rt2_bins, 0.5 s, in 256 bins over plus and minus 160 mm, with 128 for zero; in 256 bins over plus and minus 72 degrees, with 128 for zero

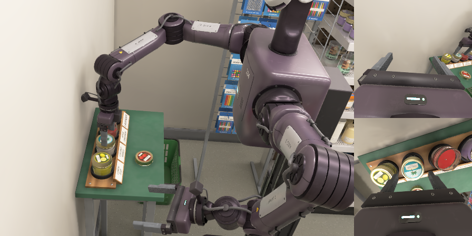R 553 -113 100, 0 0 -100, -12 -99 0, 83. L 383 324 252, 94 -22 -27, -22 -98 2, 110. Base. Camera 373 943 1003, -5 -80 -60, -99 -3 11

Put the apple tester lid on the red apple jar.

0 56 131 123 128 128 217 63 128 128 128 128 128 128 0 128 128 128
